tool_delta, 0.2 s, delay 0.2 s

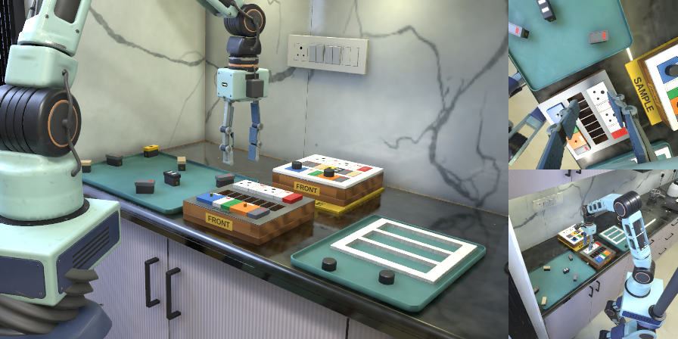R -19 300 1150, 0 100 0, 78 0 63, 56. Base. Camera 421, 1 28 96, 100 -3 0

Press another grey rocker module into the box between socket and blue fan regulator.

R585539500500501512500
